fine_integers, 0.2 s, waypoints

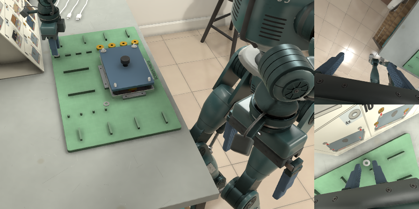R 501 -523 47, -1 0 -100, -55 -84 0, 30. L 489 343 319, 0 0 -100, 0 -100 0, 110. Base. Camera 864 553 842, -44 -57 -70, -81 58 3
50143,-52272,4739,30084,-8992,-78,2967,48851,34308,31899,-31413,-3,-5,11000,0,0,0

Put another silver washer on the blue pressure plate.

50116,-52184,4662,30069,-8970,-14,2967,48850,34329,31890,-31416,-6,0,11000,3,2,1
